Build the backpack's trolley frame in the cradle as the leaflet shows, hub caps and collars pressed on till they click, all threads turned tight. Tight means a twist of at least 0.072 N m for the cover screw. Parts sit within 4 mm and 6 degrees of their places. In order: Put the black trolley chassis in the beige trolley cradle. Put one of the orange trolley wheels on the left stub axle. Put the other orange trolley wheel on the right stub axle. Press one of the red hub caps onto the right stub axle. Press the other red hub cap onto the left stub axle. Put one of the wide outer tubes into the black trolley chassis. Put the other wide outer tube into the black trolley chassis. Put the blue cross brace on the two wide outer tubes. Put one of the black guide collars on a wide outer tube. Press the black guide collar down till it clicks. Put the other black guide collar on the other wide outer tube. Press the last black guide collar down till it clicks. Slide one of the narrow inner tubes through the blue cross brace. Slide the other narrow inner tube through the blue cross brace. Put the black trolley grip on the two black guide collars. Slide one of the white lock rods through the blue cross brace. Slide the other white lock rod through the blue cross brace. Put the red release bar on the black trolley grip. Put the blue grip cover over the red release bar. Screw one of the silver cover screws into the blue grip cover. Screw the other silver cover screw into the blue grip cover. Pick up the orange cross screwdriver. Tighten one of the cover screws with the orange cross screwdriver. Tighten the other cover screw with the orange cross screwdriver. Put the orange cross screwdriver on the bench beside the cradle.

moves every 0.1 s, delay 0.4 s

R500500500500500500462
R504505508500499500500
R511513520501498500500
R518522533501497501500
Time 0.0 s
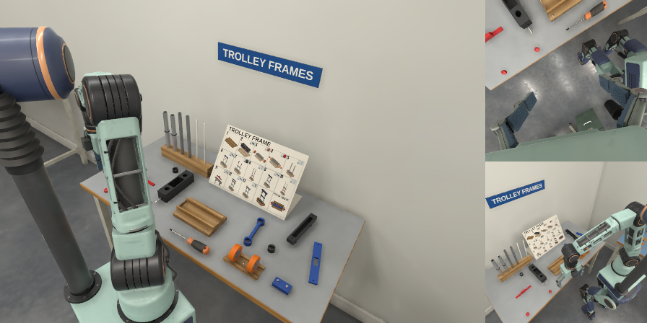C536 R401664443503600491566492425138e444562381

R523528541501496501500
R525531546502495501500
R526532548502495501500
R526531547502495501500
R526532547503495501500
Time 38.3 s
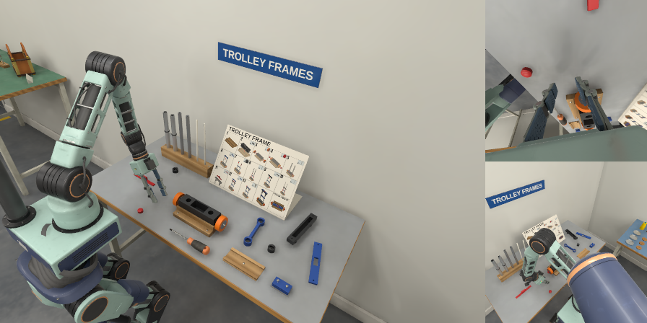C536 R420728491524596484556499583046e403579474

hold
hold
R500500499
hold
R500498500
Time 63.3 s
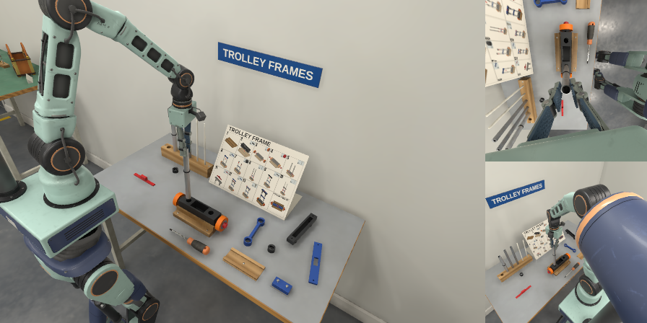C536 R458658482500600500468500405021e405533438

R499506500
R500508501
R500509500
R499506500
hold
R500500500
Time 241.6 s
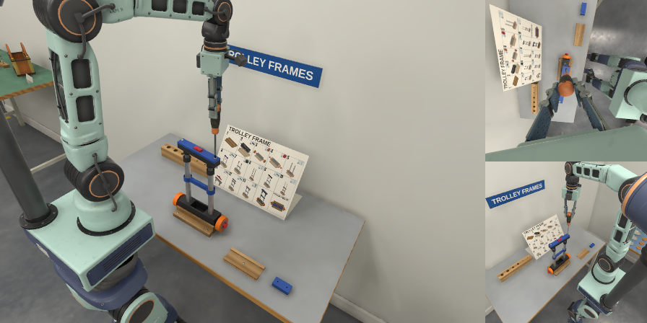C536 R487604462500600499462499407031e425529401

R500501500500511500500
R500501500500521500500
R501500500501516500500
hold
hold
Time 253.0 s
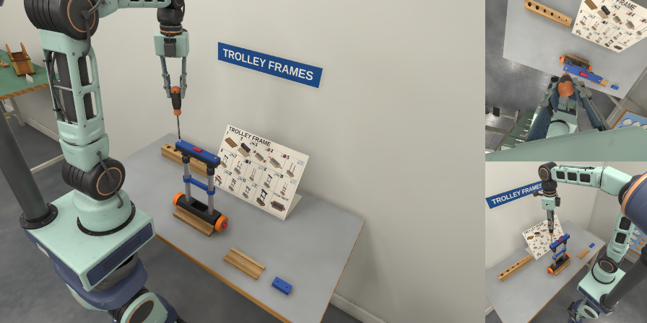C536 R453601485500600499597501525031e421529403

R500501501501445500500
R500504500500462500500
R500507500500482500500
R500506500500493500500
hold
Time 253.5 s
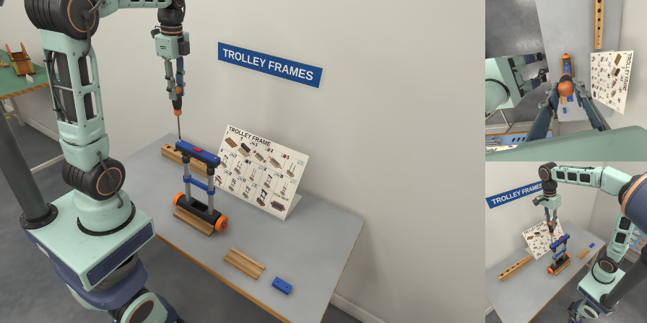C536 R453602485500600500522500598031e421529403

hold
R500499500500500500500
hold
R500500500500504500500
R500500500500524500500
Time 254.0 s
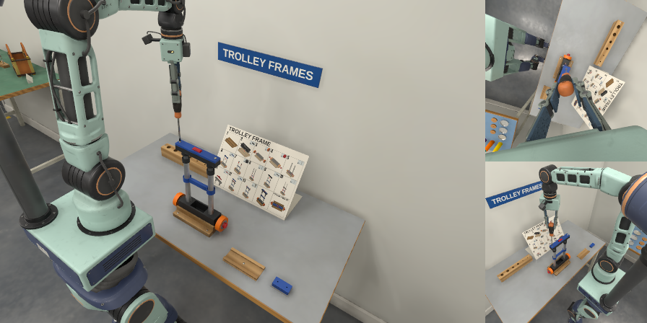C536 R453604485500600500495500600031e421529403

R500500500500546500500
R499500499500556500500
R499500499500557500500
R499500500500558500500
R499500500499558501500
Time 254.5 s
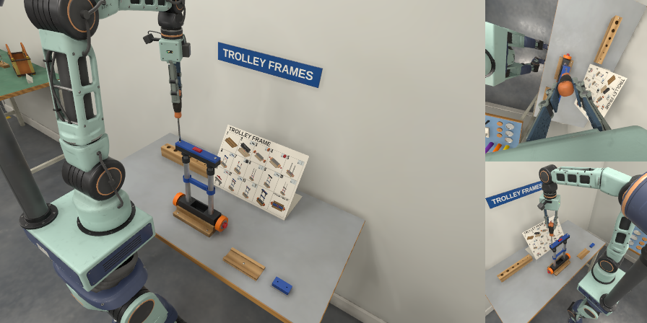C536 R453604485500600500531500595031e421529403

R499500500499558501500
R500500501500558500500
R500500501500557500500
R499500501500557500500
R499500501500557500500
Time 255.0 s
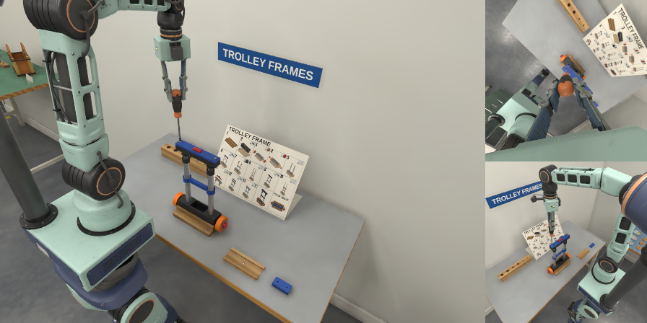C536 R453604485499600499599501517031e421529403

R500500501500559500500
R500500500500559500500
R500500501500557500500
R500500501500557500500
R501500501500558500500
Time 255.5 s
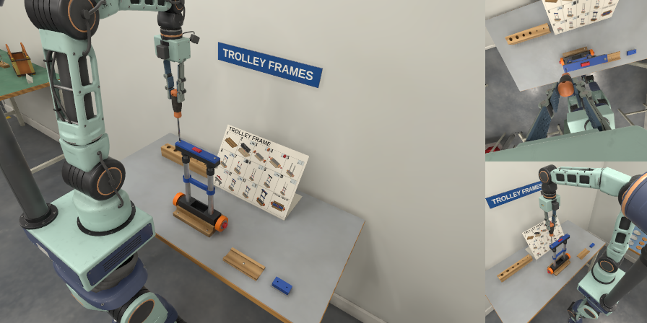C536 R452604485499600500569500428031e421529403

R501500500500558500500
R501500500500557500500
R501500500500558500500
R501500500500559500500
R501500500500558500500
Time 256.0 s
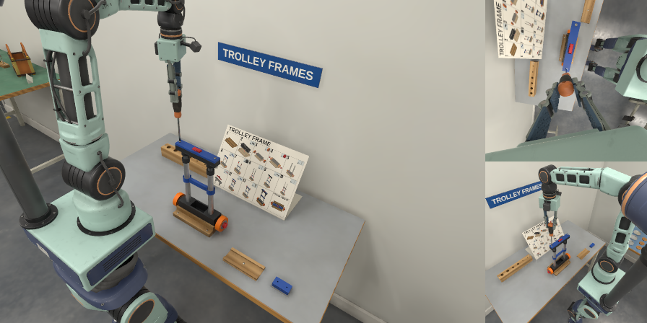C536 R453604485500600500467500406031e422529403

R500500500499554500500
R500500500499534500500
R500500500500512500500
hold
hold
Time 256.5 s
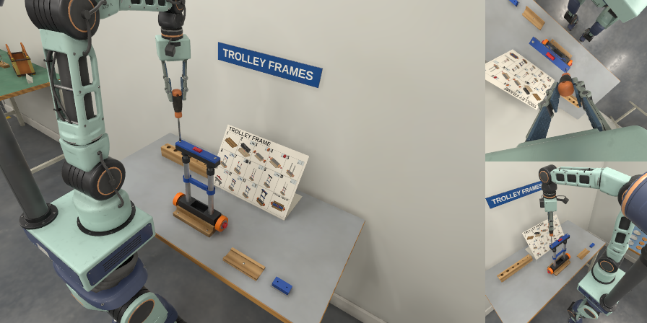C536 R453604485500600500400500494031e422529403

hold
hold
R500495500500495500500
R500490500500489500500
R500492500500481500500
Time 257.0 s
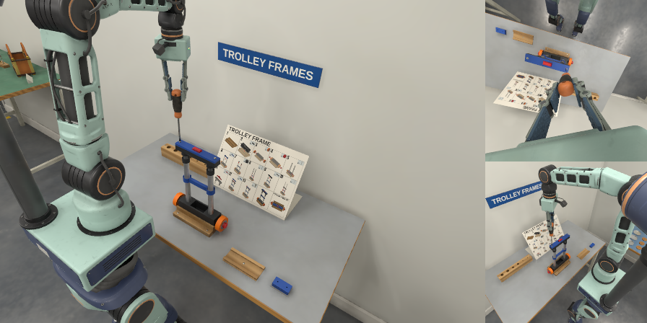C536 R453604485500600500400500505031e422529403

R500497500500472500500
R500499500500459500500
R499499500500448500500
R499500500500443500500
R499500500500441500500
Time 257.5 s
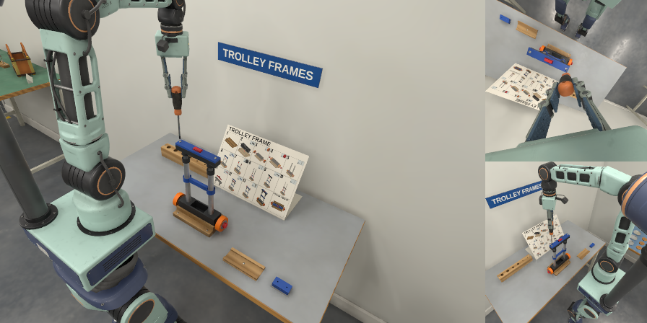C536 R453601486500600500405500469031e422529403

R499500500500441501500
R499500499500441501500
R499500499500442500500
R499500499500441500500
R500500499500442500500
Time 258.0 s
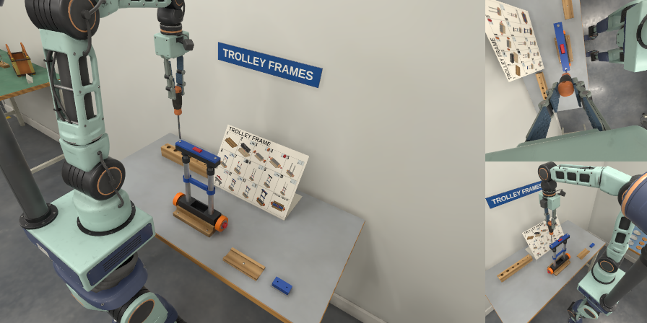C536 R453601485499600500483499402031e422529403

R501500499500442500500
R500500499500442500500
R500500499500442500500
R500500500500442500500
R501500500500442501500
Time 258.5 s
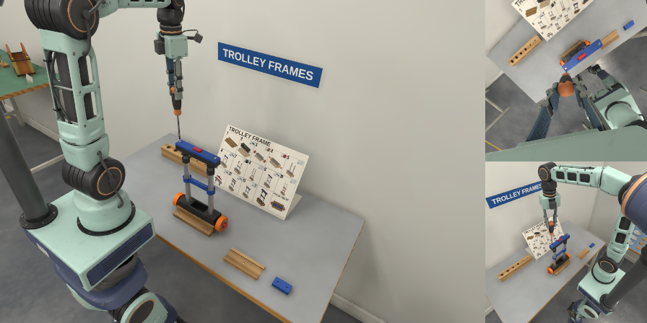C536 R453601485500600499581500441031e421529403

R501500500500441500500
R501500499501441500500
R500500499500442500500
R501501500500442500500
R501501501500441500500
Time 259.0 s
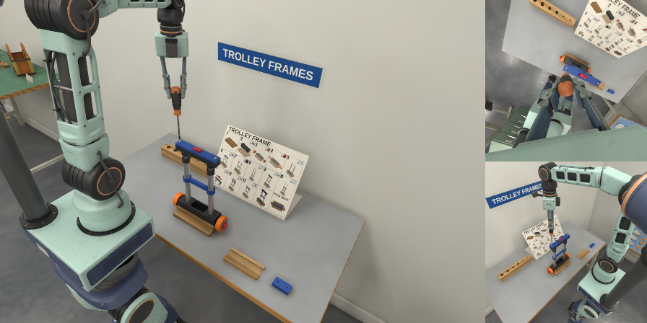C536 R453602485500600499589500546031e421529403

R501501500500446500500
R500504500500463500500
R500507500500481500500
R500506500500493500500
R500502500500498500500
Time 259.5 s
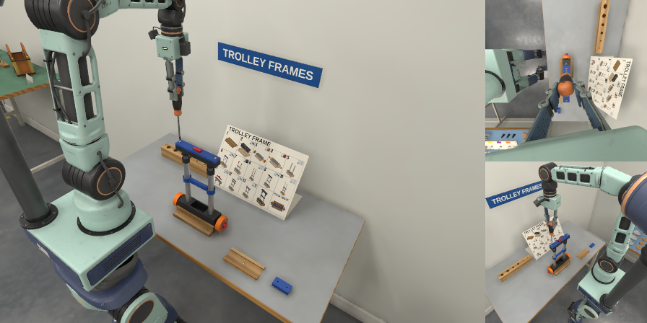C536 R453602485500600499506501600031e421529403

hold
hold
hold
hold
hold
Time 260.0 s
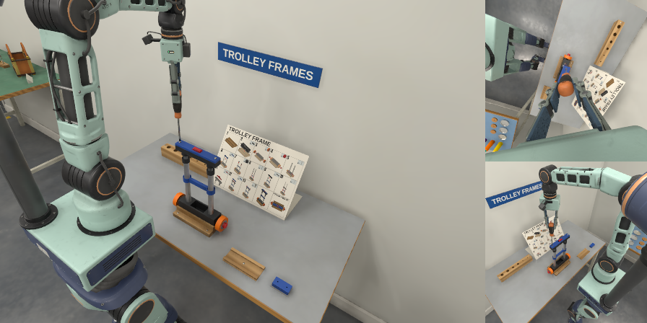C536 R453604485500600499495501600031e421529403

R500500500500524500500
R500500500500549500500
R499500499500557500500
R499500499500557500500
R499500500500558500500
R499500501500557500500
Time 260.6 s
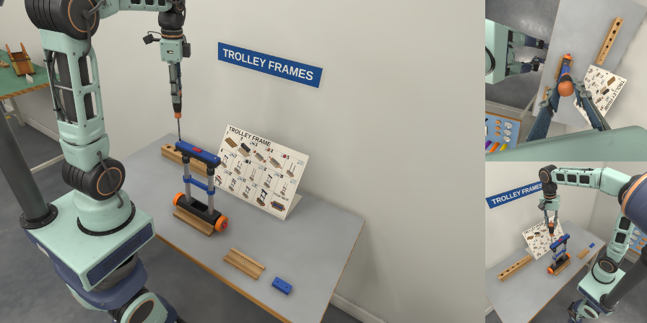C536 R453604485500600499531501595031e422529403

R499500500499558500500
R499500500500558500500
R500500501500557500500
R500500501500558500500
R500500501500558500500
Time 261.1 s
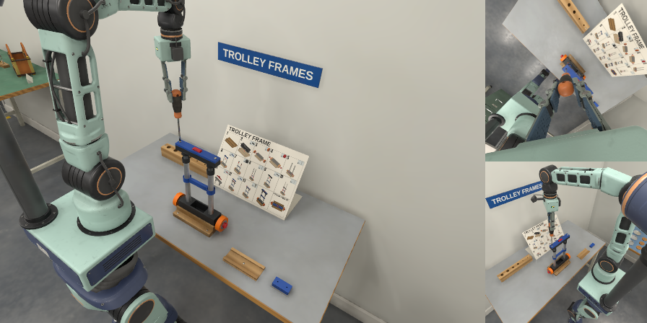C536 R453604485500600499599500517031e421529403

R499500501500557500500
R500500501500558500500
R500500501500558500500
R501500500500558500500
R501500500500558500500
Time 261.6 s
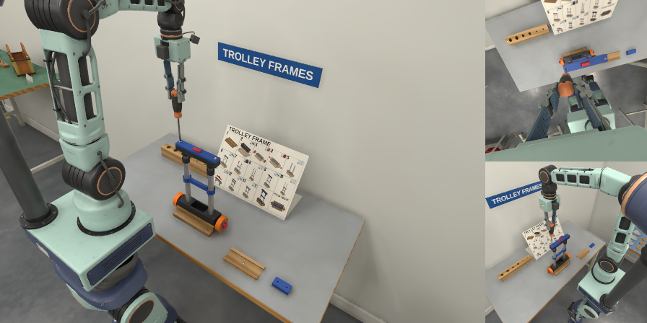C536 R452604485500600500569500428031e421529403

R501500501500557500500
R501500501500558500500
R501500500500557500500
R501500499500557500500
R500500499500558500500
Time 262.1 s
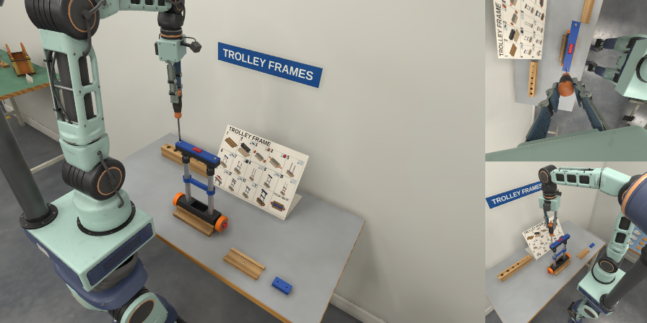C536 R453604485500600500457500410031e422529403

R500500500500554500500
R500500500500534500500
R501500500499512500500
hold
R500500500500500500500
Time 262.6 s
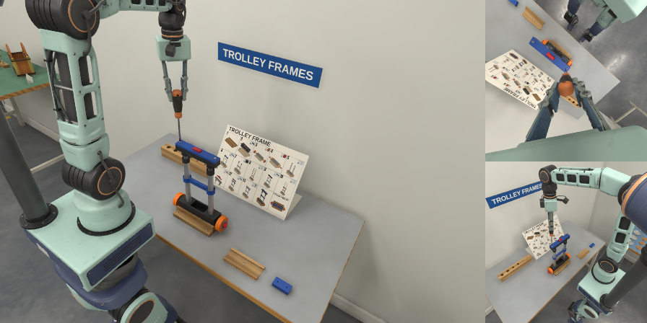C536 R453604485500600500401500485031e422529403

hold
hold
hold
hold
hold
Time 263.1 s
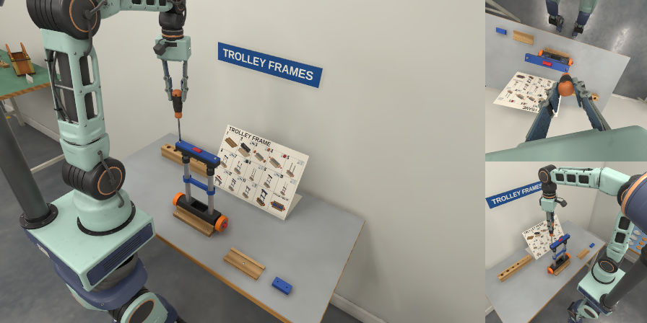C536 R453604485500600500400500505031e422529403

hold
R500495501500496500500
R500491501500489500500
R499492500500480500500
R499496500500472500500
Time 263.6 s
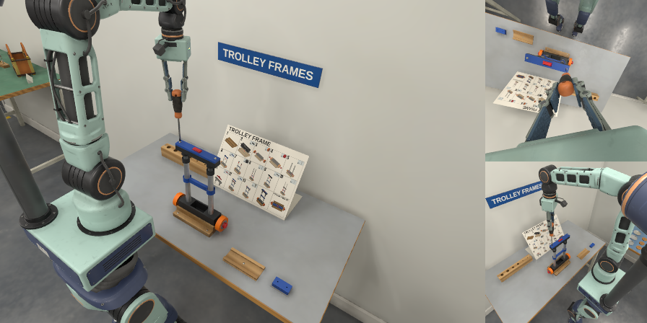C536 R453604485500600500400500505031e422529403

R499499500500459500500
R499500500500448500500
R500500500500443500500
R500500500500442500500
R499500500500441501500
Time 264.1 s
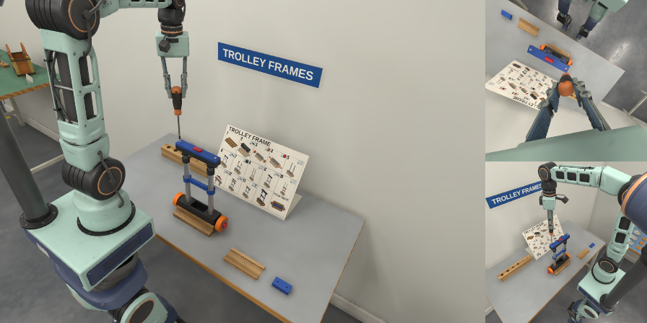C536 R453601486500600500405500469031e422529403

R499500499500442501500
R500500499500443500500
R500500499501442500500
R499500499500442500500
R500500499500442500500
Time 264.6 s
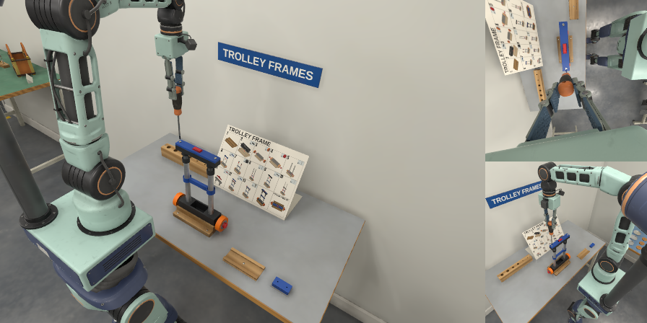C536 R452602485499600499494499400031e422529403

R500500500500442500500
R500500499500442500500
R500500499500441500500
R501500499500442500500
R501500500500442500500
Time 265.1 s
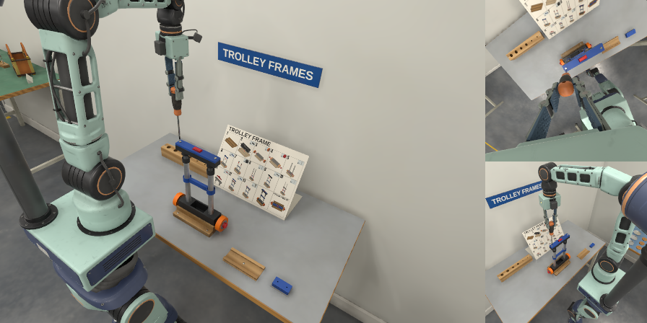C536 R452602485500600500586500449031e421529403

R501500500500442500500
R501500500500441500500
R501501500500442500500
R500501500500441500500
R500501500500445500500
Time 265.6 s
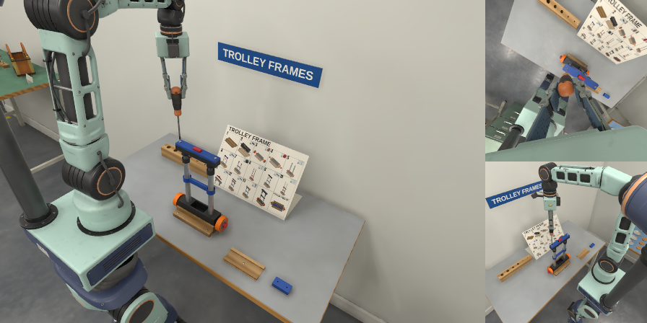C536 R453602485500600499589501545031e421529403

R500504500501462500500
R500507500500481500500
R500505500500493500500
hold
hold
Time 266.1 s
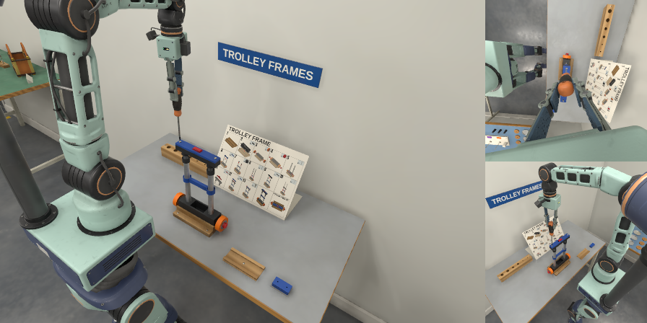C536 R453602485500600499506501600031e421529403

hold
hold
hold
hold
hold
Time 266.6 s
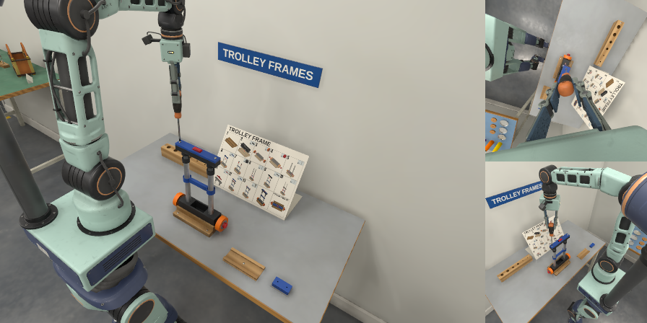C536 R453604485500600500495500600031e421529403

R500500500500524500500
R500500499500548500500
R499500499500557500500
R499500500500558500500
R499500500500558500500
R499500500500558501500
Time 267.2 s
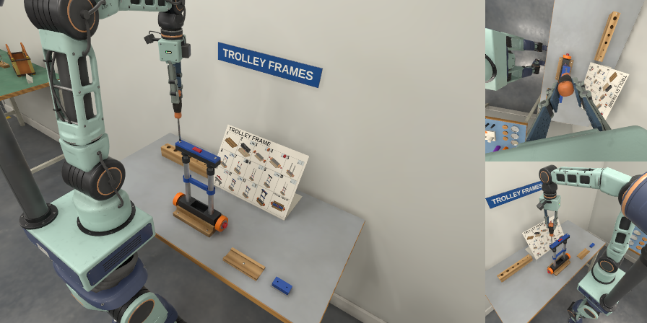C536 R453604485500600500540500592031e421529403

R499500500500558501500
R500500501499558500500
R500500501499558500500
R499500501500558500500
R499500500500557500500
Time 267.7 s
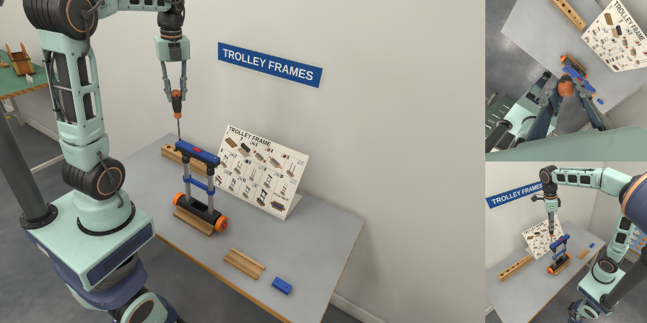C536 R453604485499600500599501517031e421529402

R500500501500557500500
R500501501500558500500
R500501501500557500500
R500500500500557500500
R501501501500558500500
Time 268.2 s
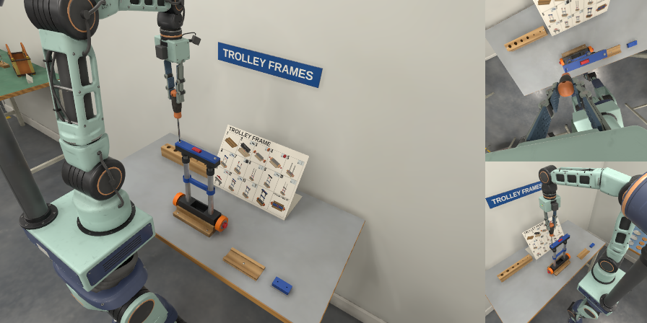C536 R452604485500600500551500414031e421529403

R501501501500559500500
R501501500500558500500
R501501500500557500500
R501501500499558500500
R501501500499558500500
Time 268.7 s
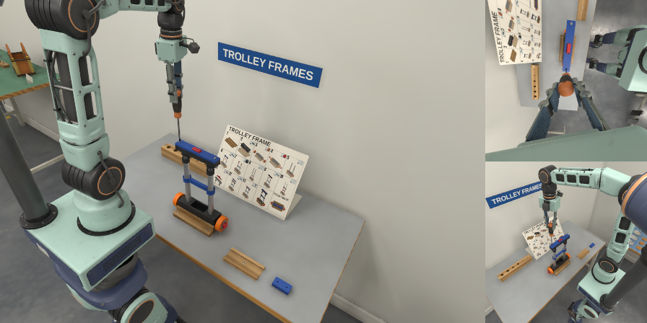C536 R453604485500600500447500415031e422529403

R501501500500553500500
R501501500500534500500
hold
R500501500
R500501500500500500500
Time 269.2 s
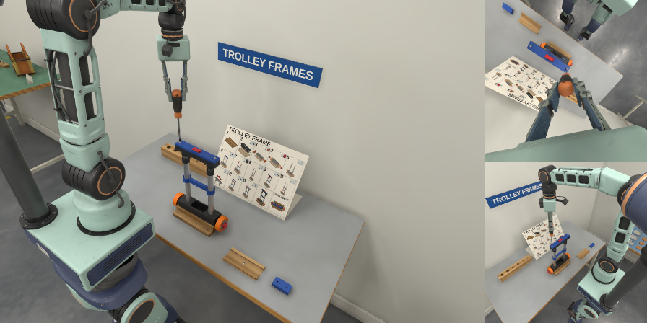C536 R453604485499600500400499495031e422529403

R500500500500499500500
R500495500500495500500
R500491500500489500500
R499492500500481500500
R499497500500472500500
R500499500500461500500
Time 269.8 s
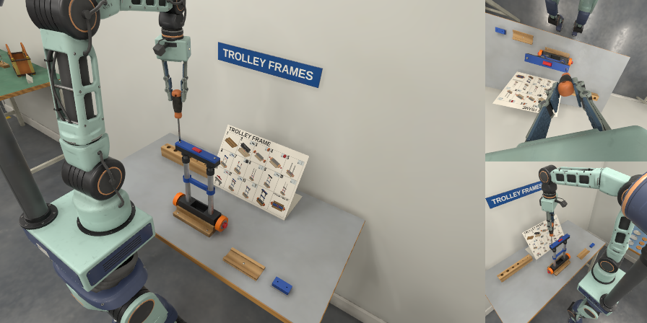C536 R453604485499600500400499502031e422529404

R500500500500451500500
R499500500501447500500
R499500500501447500500
R499500500500446500500
R499500500500446500500
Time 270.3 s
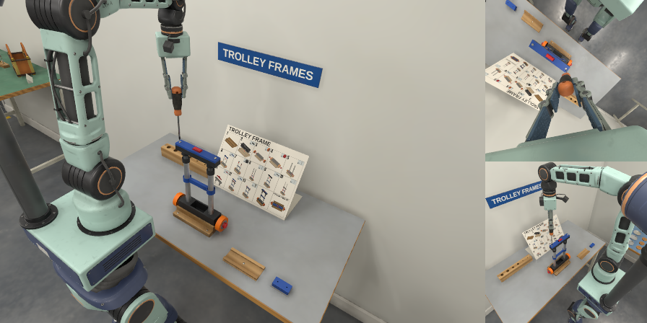C536 R453602485500600499412499452031e422529403

R499500499500447500500
R500500499500447500500
R500500499500446500500
R500501499500446500500
R500501499500445500500
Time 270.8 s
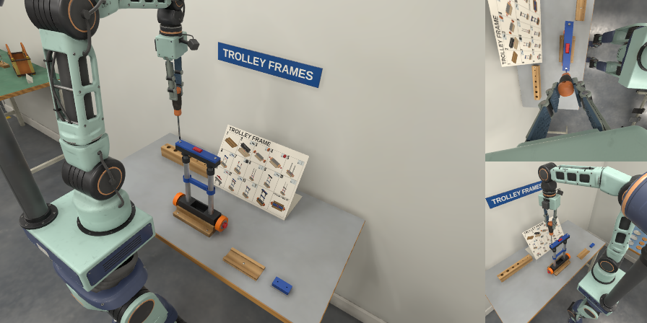C536 R452602485500600500494500400031e421529403

R500500499500446500500
R500500499500446500500
R500501499500450500500
R500500500500469500500
hold
